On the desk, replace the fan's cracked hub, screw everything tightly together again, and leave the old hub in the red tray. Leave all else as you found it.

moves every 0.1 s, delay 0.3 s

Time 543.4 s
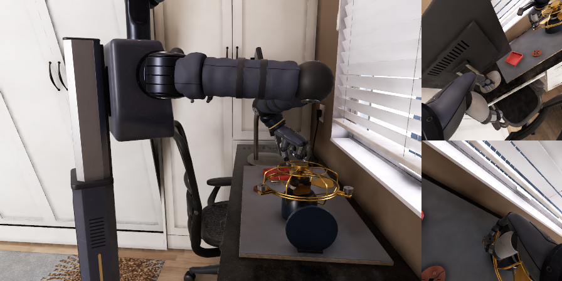C514 R564579487500600501588500452008t515531624i516563625m507545562r490543556l478542551e546510421 L484533588500600500400500509056t515489625i524418625m506418625r490460566l478461559e376502602

R498499499500531500500e499486535
R498499499500518500500
R499500499
Rt504519494
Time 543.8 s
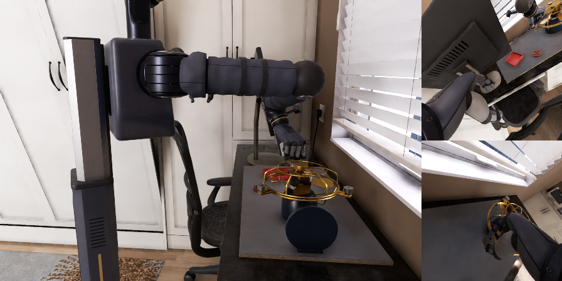C514 R564579487500600500536500407008t515531624i516563625m507545562r490543556l478542551e546504434 L484534588500600500400500509056t515489625i524418625m506418625r490460566l478461559e376502602

hold
R498500499500500500500t504515496i502487496
Rt501506499i501495499e499502514
R498500499500498500500t499499500i500501500e498497515
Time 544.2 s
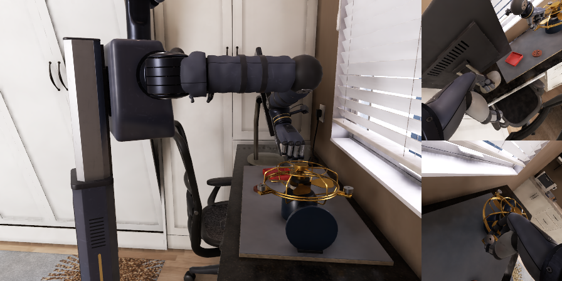C514 R564579487500600500526500404008t515531624i516563625m507545562r490543556l478542551e546503435 L484533588500600500400500509056t515489625i524418625m506418625r490460566l478461559e376501602

R498501500500489500500t500498500i500502500e498491514
R499500500500478500500t500497500i500503500
R499500499500465500500t500497500i500503500
R498501498500454500500
